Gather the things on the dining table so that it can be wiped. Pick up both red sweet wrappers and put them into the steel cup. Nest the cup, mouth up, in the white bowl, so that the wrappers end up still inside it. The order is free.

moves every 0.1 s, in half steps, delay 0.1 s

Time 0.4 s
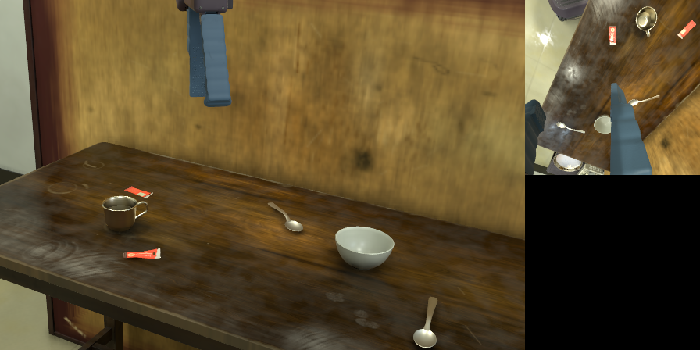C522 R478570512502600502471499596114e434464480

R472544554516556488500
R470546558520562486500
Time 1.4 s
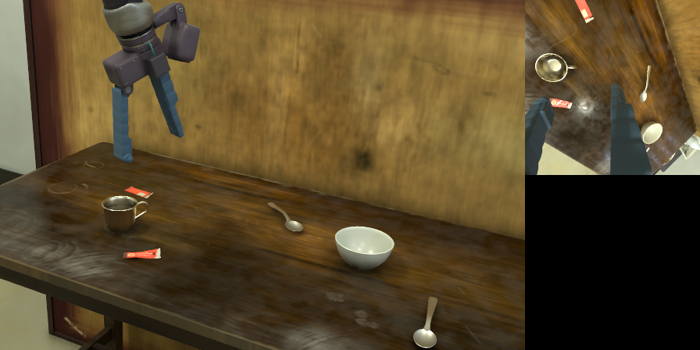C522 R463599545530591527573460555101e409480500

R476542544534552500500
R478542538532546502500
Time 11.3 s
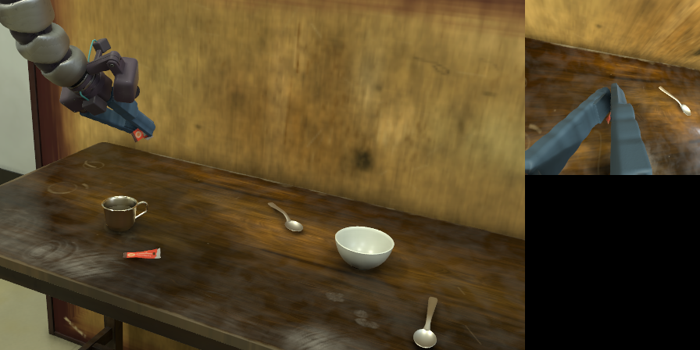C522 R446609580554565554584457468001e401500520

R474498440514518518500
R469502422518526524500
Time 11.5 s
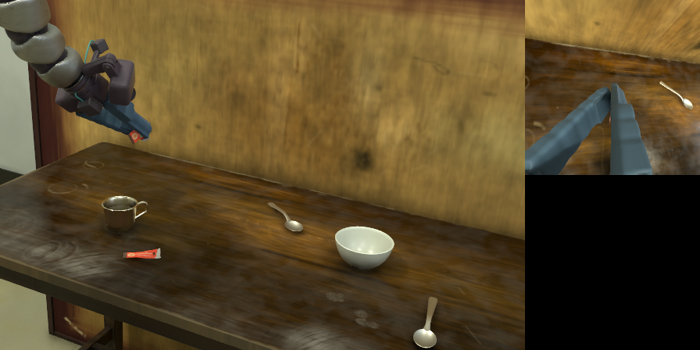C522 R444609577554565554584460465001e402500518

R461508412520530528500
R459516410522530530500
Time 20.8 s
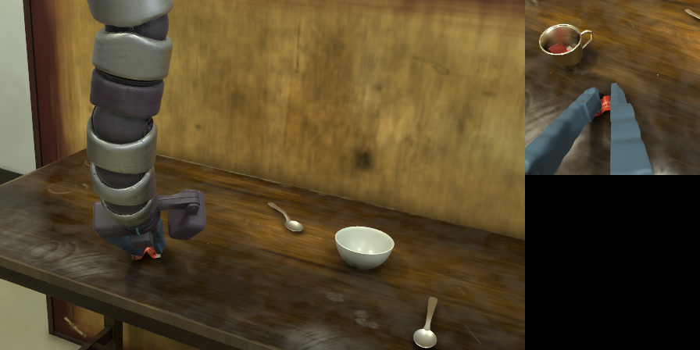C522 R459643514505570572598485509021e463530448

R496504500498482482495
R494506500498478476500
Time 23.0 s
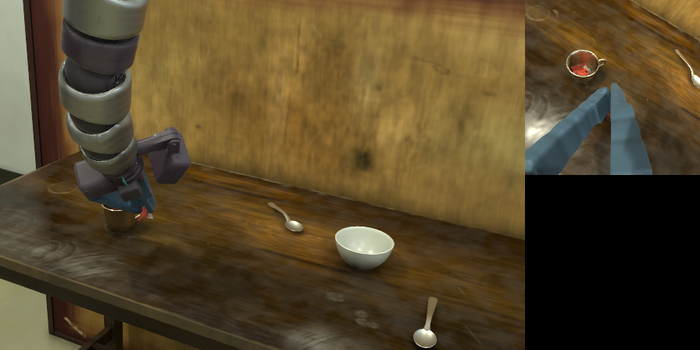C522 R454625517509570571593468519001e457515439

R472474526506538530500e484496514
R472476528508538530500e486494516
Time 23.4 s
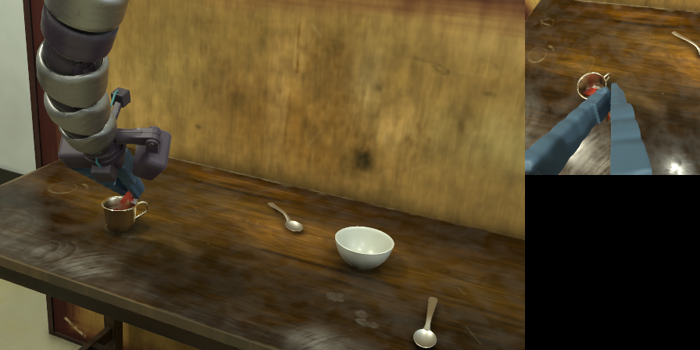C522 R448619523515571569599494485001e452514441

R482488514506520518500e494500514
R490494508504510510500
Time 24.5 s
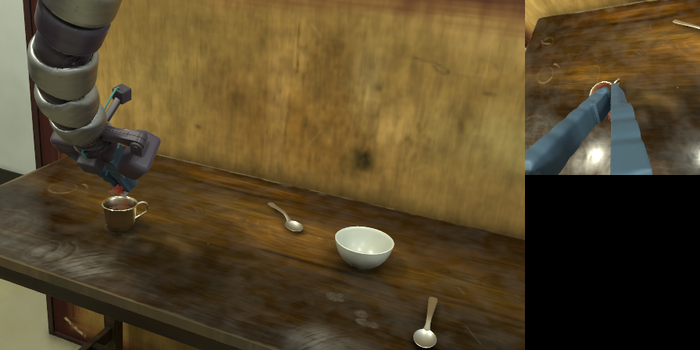C522 R444619530515571569596506473001e450514448

R486526548494502498500e477500594
R492530536496502498500e483506590
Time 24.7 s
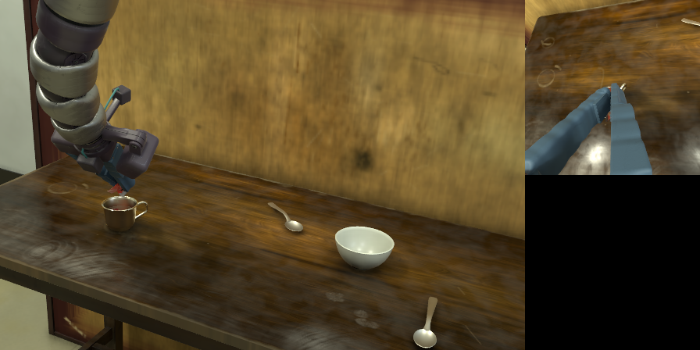C522 R442622536515572568596506472001e447514456

R494530520
R496528506
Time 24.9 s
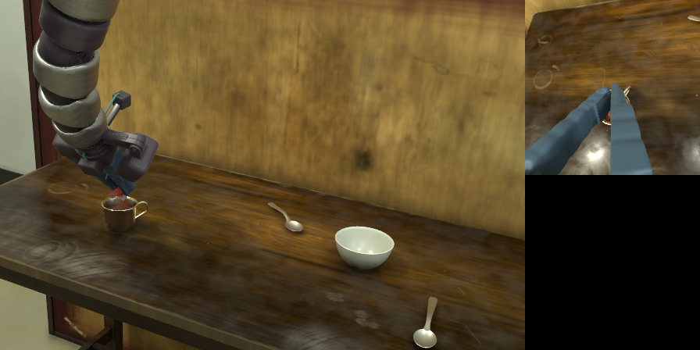C522 R441626539515573567596505473001e445515465

R500524498
R500520498500502498513
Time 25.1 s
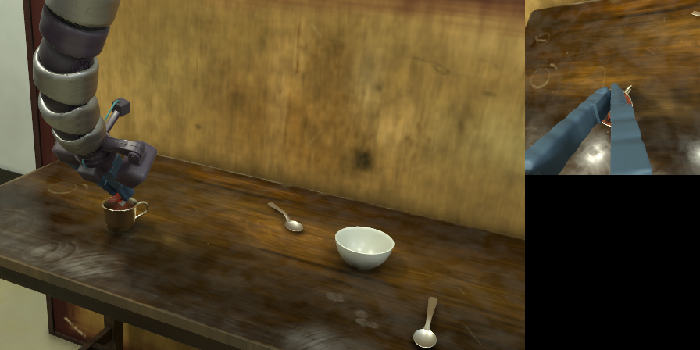C522 R441630540515573567596505472001e444517469

R500508498
hold
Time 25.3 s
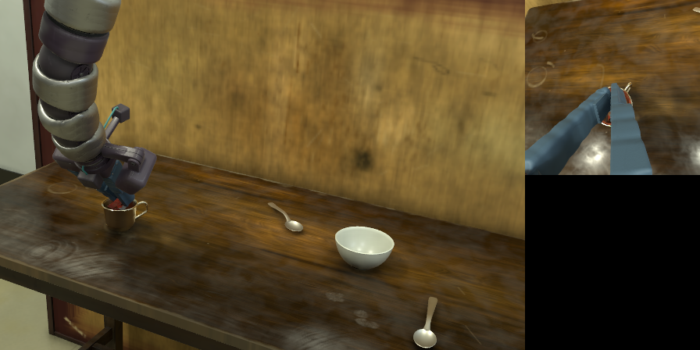C522 R441632540516573567596505472001e444520470

R498496498
hold
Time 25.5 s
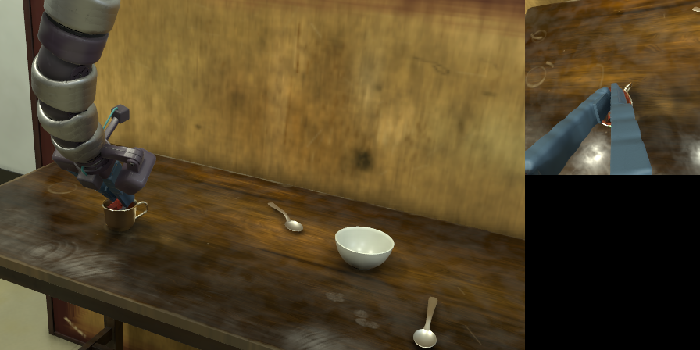C522 R441632540516573567596505471002e443520471

hold
hold
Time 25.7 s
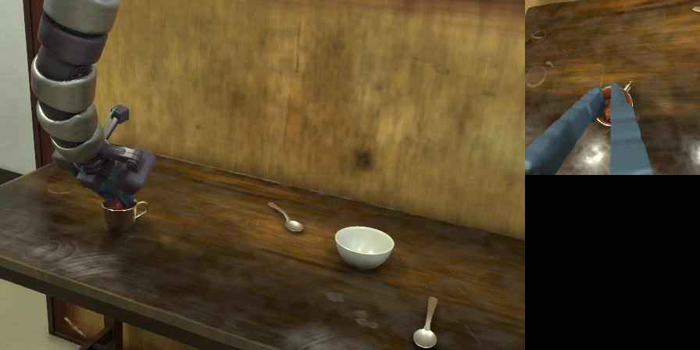C522 R441632540516573567596505471014e443520471

hold
hold
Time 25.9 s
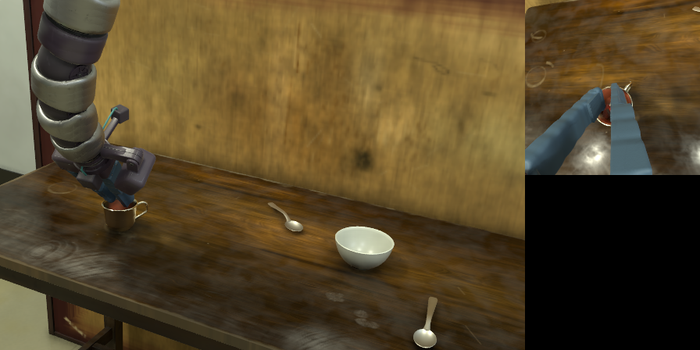C522 R441632540516573567596505471014e443520471

R500494498
R500480498
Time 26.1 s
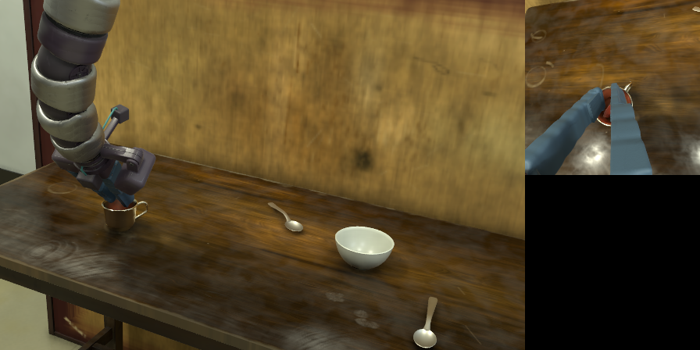C522 R441632540516573567596505471014e443520471

R502464496500500500513
R506452492500510500500
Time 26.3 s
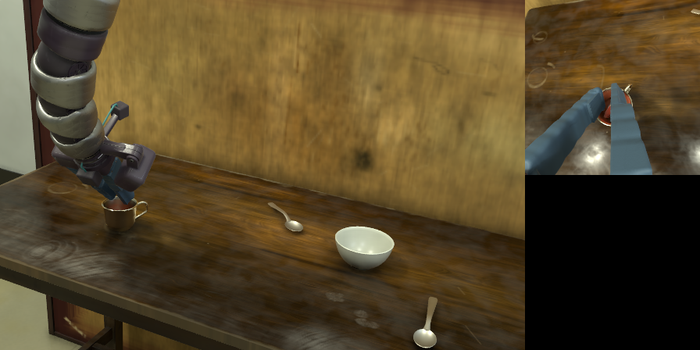C522 R441629540517573566596504471014e444519470

R508450486502522498538
R506466478502534498500
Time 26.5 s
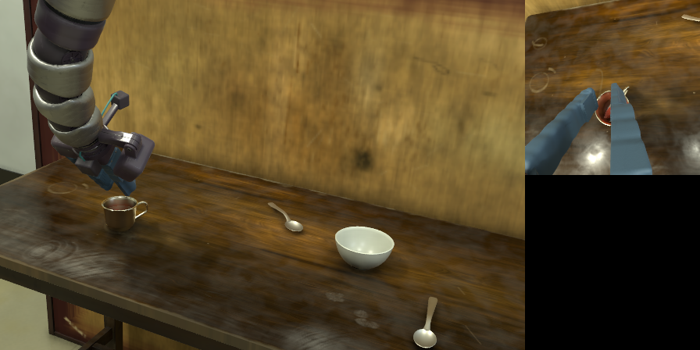C522 R442624538521573565594504466033e444515467

R512488470504542496535
R512504468504546494500e464530524
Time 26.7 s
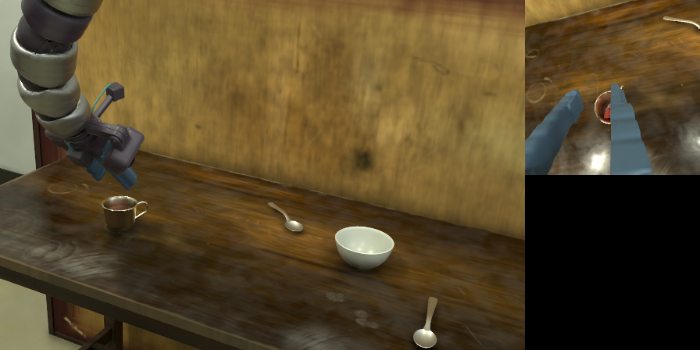C522 R443621536531573562588503453056e442513466

R514508466502546494527e458526544
R510506472500538494500e458518544
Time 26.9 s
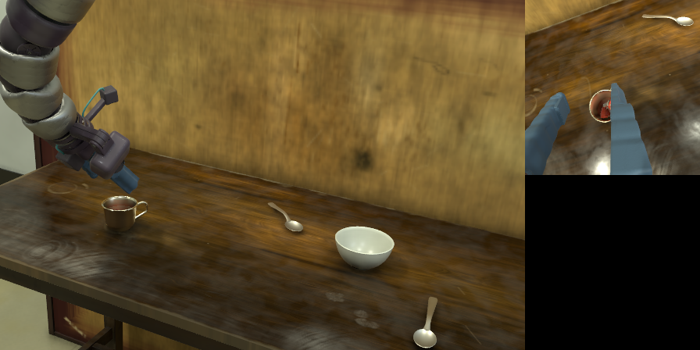C522 R445622533540571558581502441077e438516468

R506504476500530494500e462514542
R502500486500518496500e476504528
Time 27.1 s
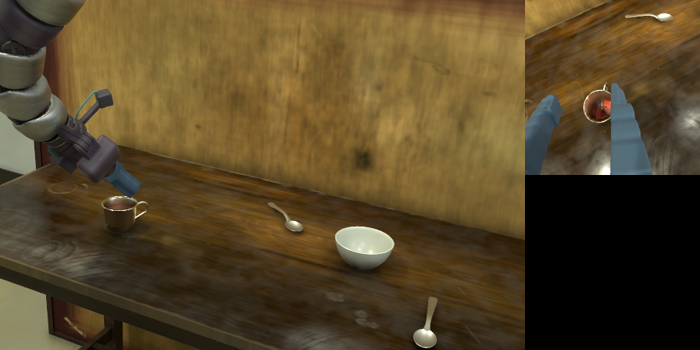C522 R446623530549570551572501430090e434518472

R500498494e490500514
Re496500506
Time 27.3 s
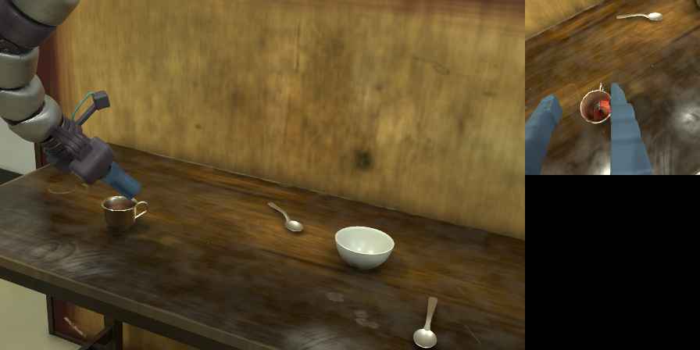C522 R447623529554570548566500425090e432519475

hold
R498498498
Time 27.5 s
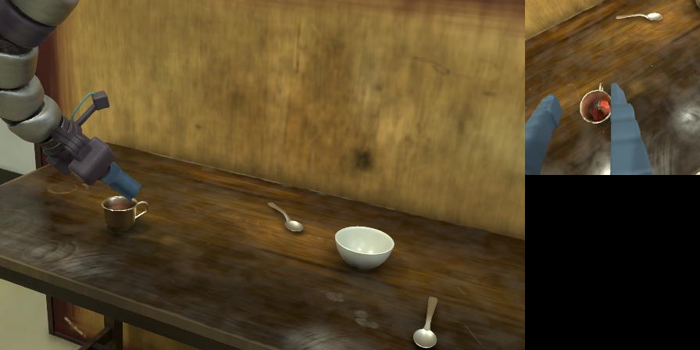C522 R447623529554570547566500425090e431519476

R502508502e494504518
R506520506500500500497e490510528
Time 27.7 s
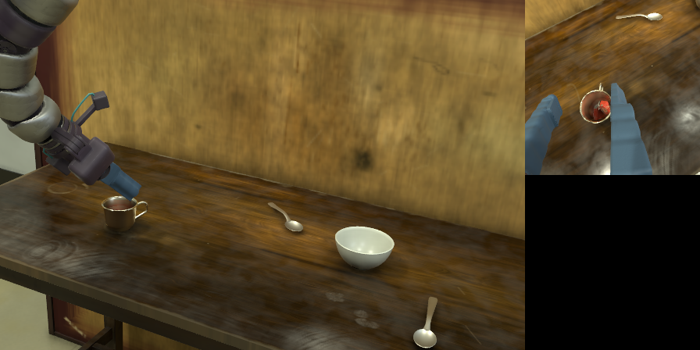C522 R447624529554570547566500425090e431519476

R508534508e486520530
R508540506500502498495e478526536
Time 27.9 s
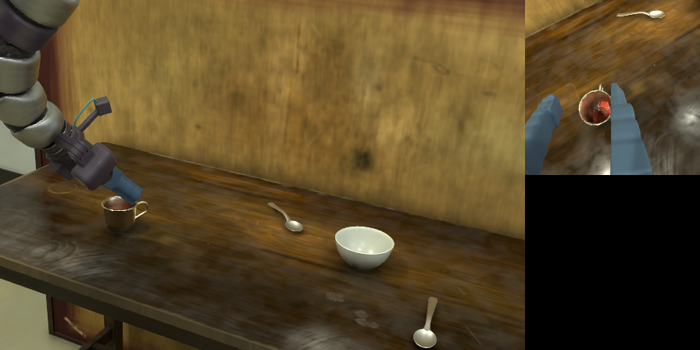C522 R447627530554570548566500425087e430520479

R504532504e478520534
R496520504498500500485e482512522
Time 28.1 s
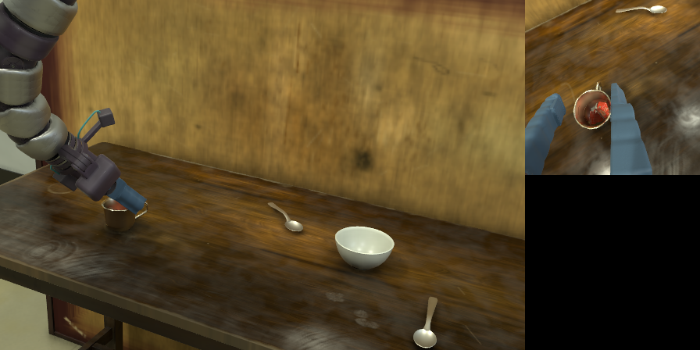C522 R448632531554569548566500425084e428523483

R496508502e488506512
R496500500e494500508
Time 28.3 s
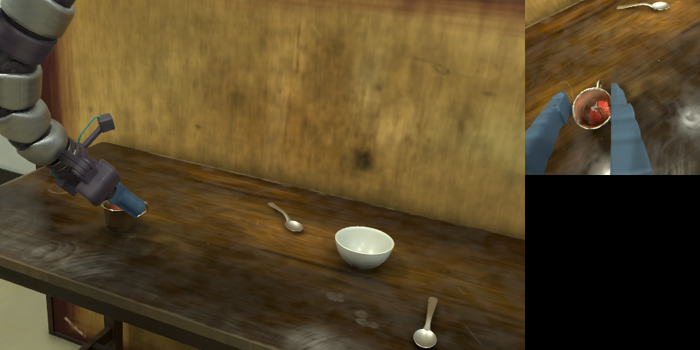C522 R448634532554569548566500425074e426525485

Re496500506
hold
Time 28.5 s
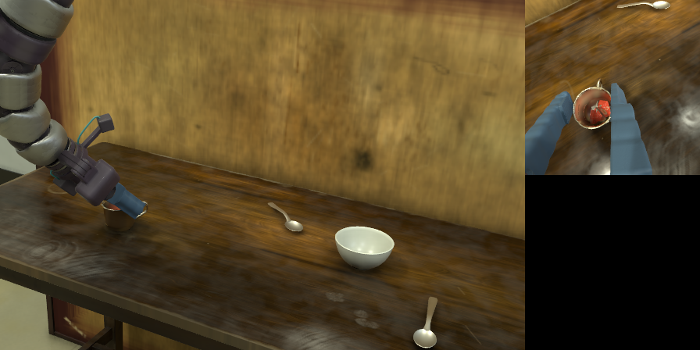C522 R448634532554569547566499425069e425525486

hold
R500498498500500500493
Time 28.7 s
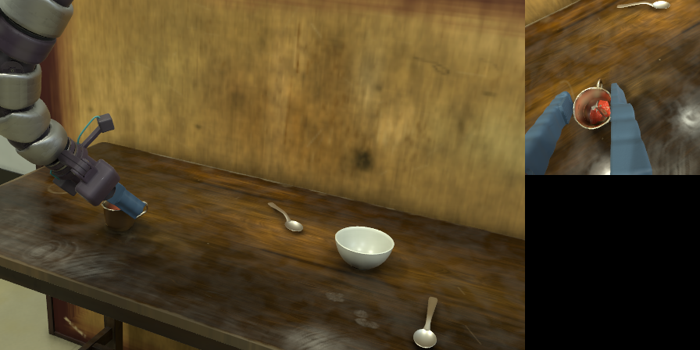C522 R448634532554569547566499425069e425525486

hold
R498496498
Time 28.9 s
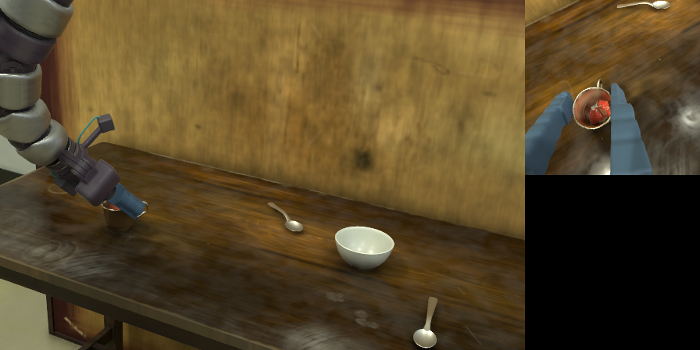C522 R448634532554570547566499425067e425525486

hold
hold
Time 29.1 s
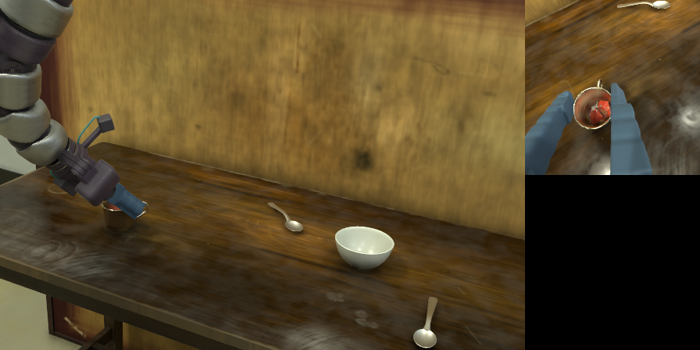C522 R448634532554570547566499425066e425525486

R500496498502500500494
R498494498
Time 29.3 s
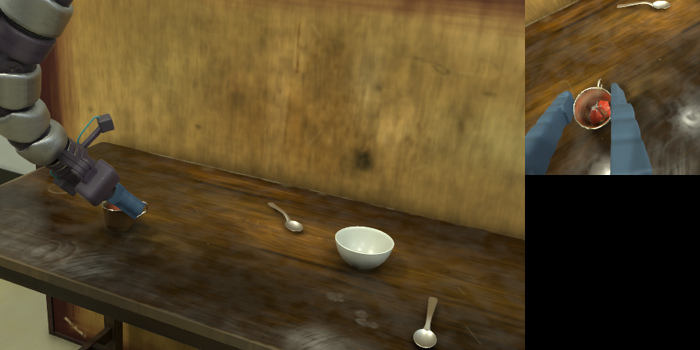C522 R448634532554569547566499425066e425525486

R498486498500500500500
R500476498
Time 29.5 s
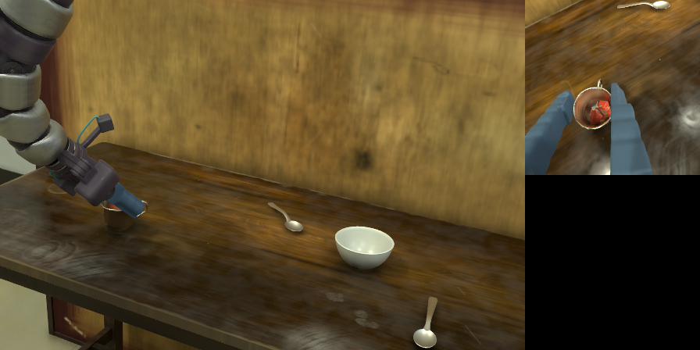C522 R448634532554569547566500425066e425525486

R500460498
R500448500
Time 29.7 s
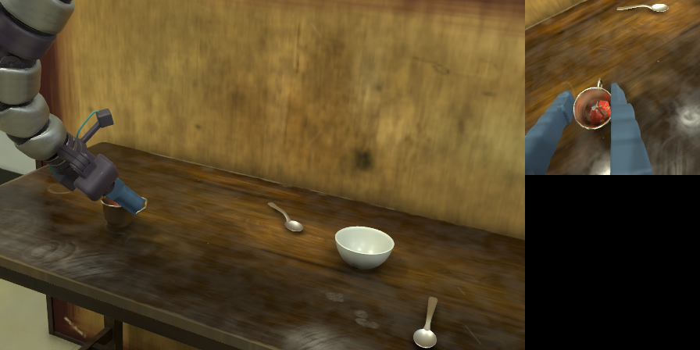C522 R448632532554570547566499425066e426523485

R500456500
R500470500
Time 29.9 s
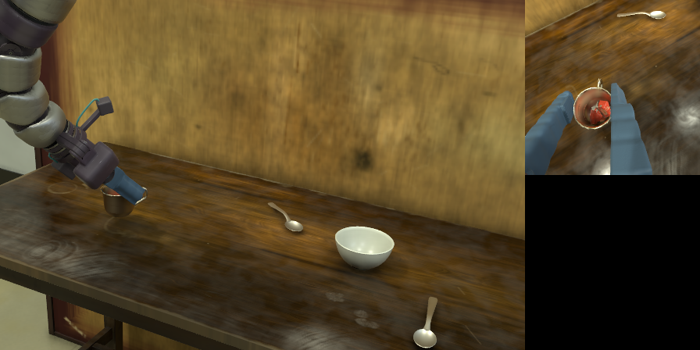C522 R448625532554570547566499425066e428519483

R502484500
hold
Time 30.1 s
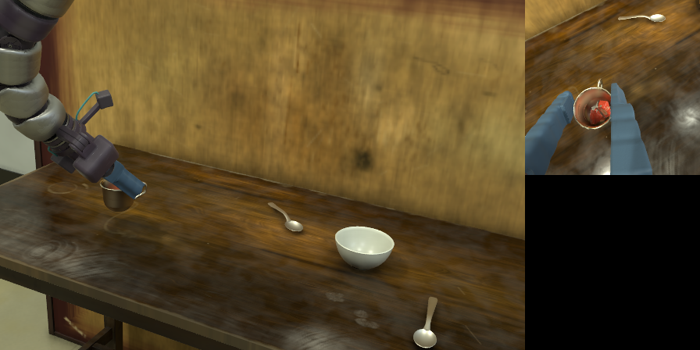C522 R448624532554570547566500425066e429517482

R500494498
hold
hold
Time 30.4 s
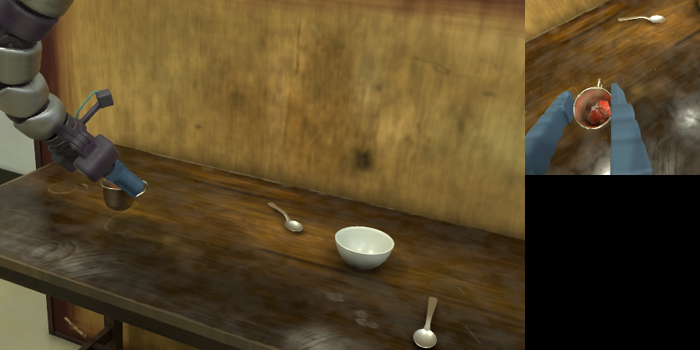C522 R448623532554570547566500425066e429517481

hold
R512492494500504500500
R530488490500506500500
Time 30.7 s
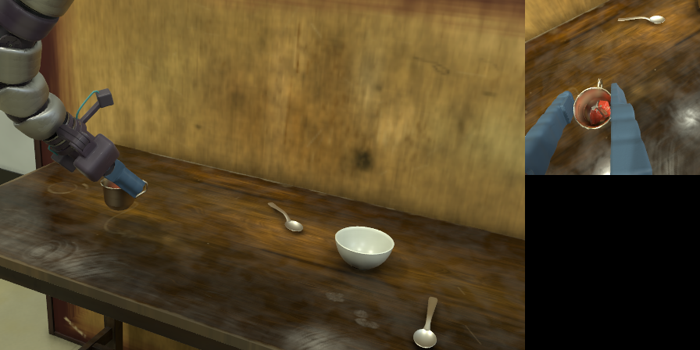C522 R448623532554569547566500425066e429517481

R558482484500512500500
R578478479502516500500
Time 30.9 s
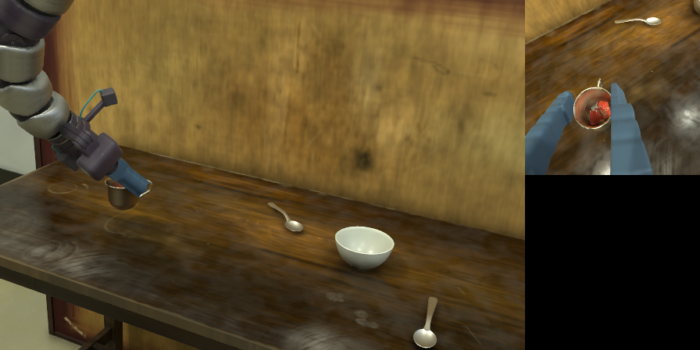C522 R451622531555570546564499423066e430515480

R588476473500520500500
R592476471500520500500e524468500
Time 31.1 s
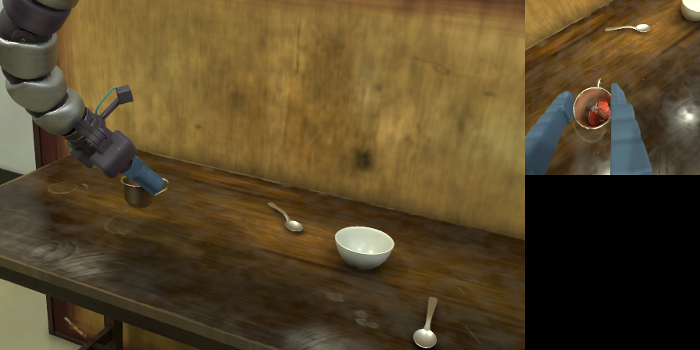C522 R460620530558569543559500419066e433513478

R592476473500522500500e520466514
R594476475500522498500e516474510
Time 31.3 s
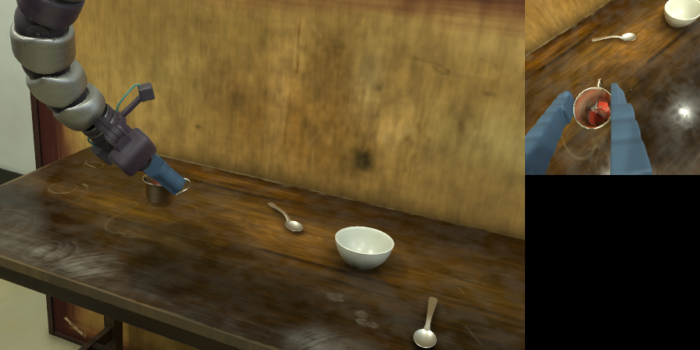C522 R471618527561570538553500415066e436509477

R594480473500522500500
R598480473500522500500
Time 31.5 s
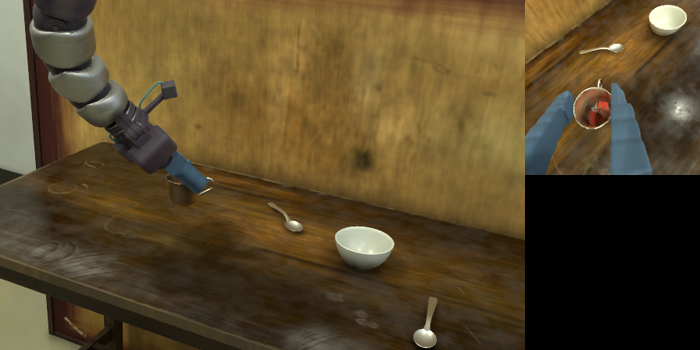C522 R481616524564570533546500411066e438506478

R594484473500522500500
R592488473500522498500
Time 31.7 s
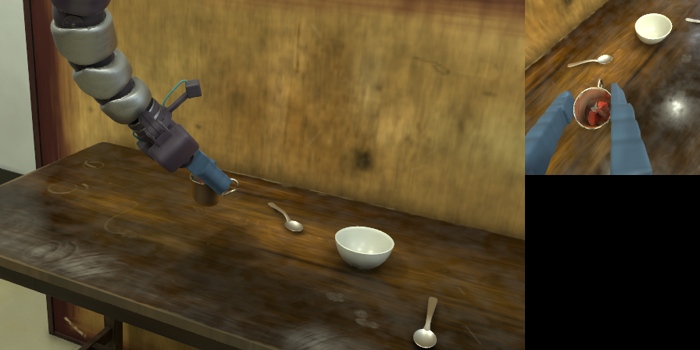C522 R493614522566570528538500408066e440504478

R598492471500522498500
R594498471498522498500
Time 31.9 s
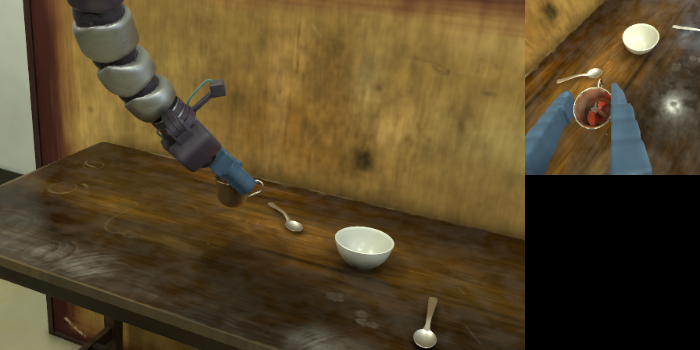C522 R504614519568570522530501405066e442504481

R590504471498522498500
R590504471500522498500
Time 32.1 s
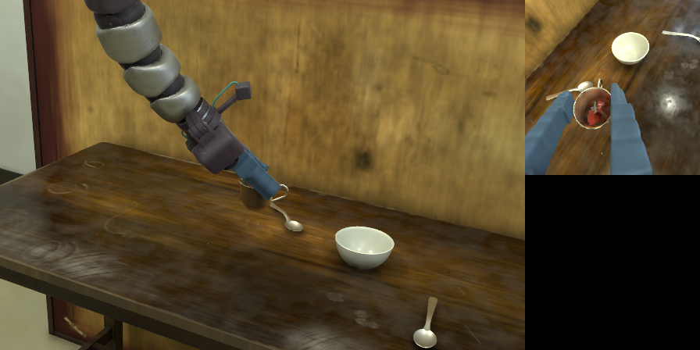C522 R512614517569570518525501403066e443505485

R588504473500520498500
R586502475500518496500
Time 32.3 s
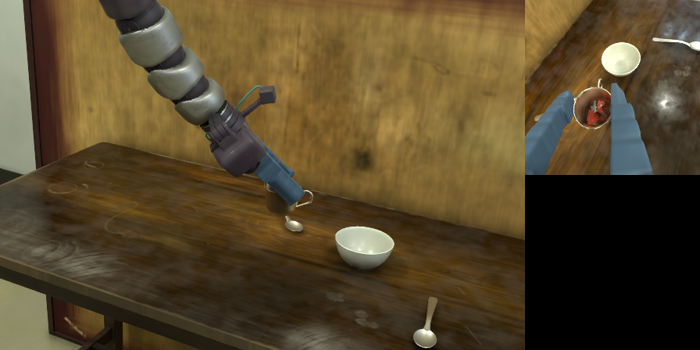C522 R526615513570570510514500401066e445508490

R564504480502512498500
R538502490502508498500
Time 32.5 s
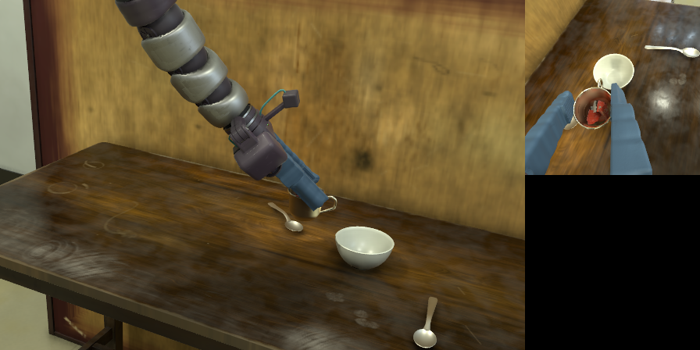C522 R536616511571570504506499400066e449511493

R518498496
hold
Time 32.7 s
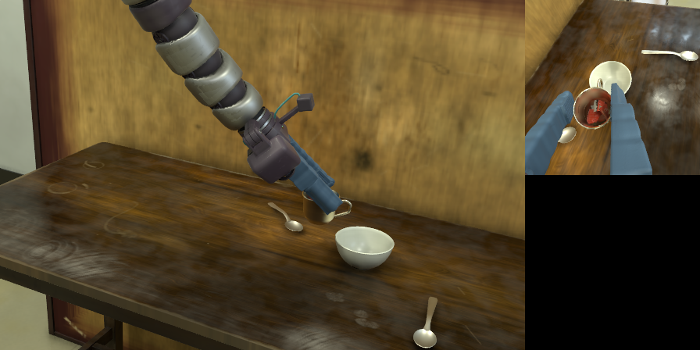C522 R540616510572570502503500400066e452513494

hold
R496498496
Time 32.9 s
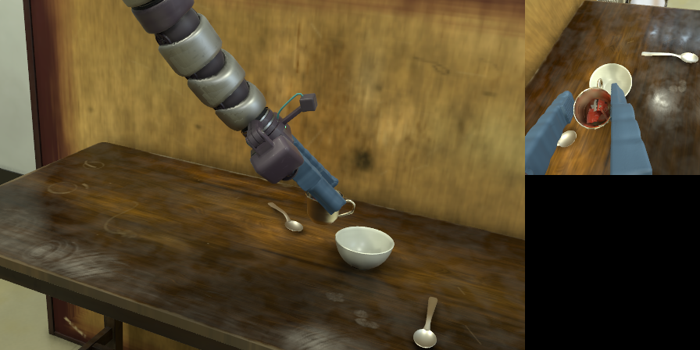C522 R541616510572569502503500400066e452513494

R500498494
R510500492
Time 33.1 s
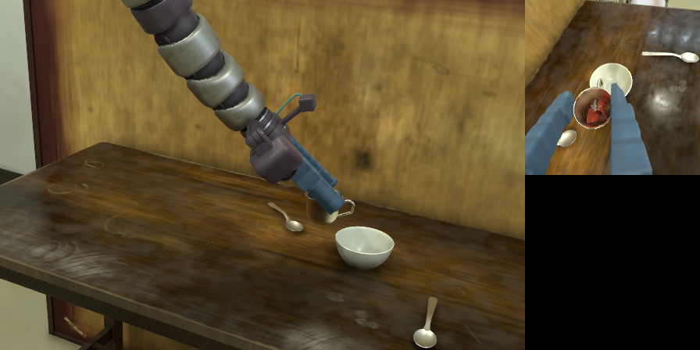C522 R541616510572569502503500400066e452514494

R524502488
R546504480
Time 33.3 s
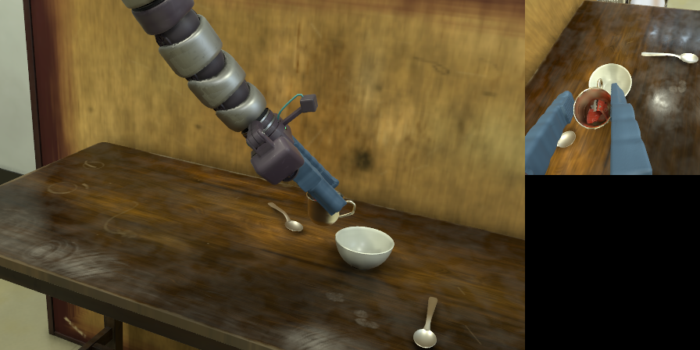C522 R541616510572569502503500400066e453514494

R562506474
R568510474
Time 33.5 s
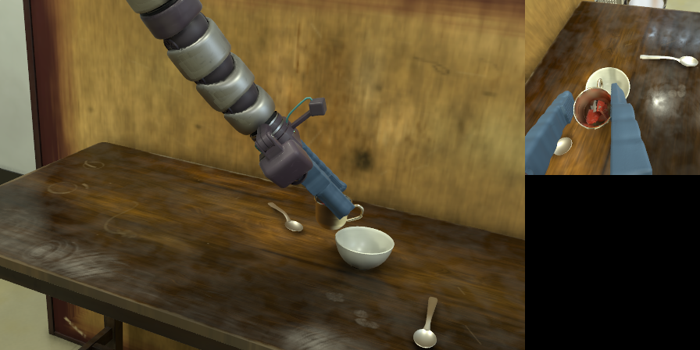C522 R545617508572570501502499400066e456516492

R564516480
R540532488
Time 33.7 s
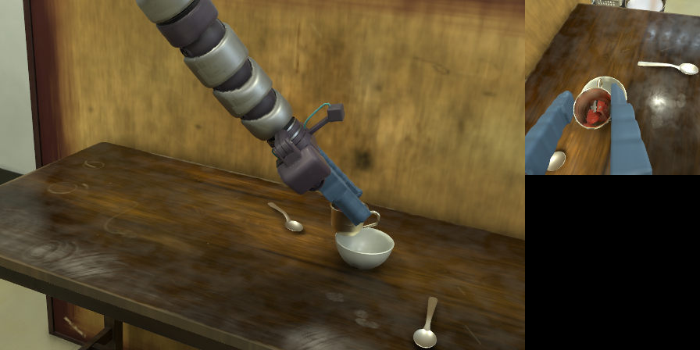C522 R554619505571570500501499400066e462519489

R520538500
R506538500
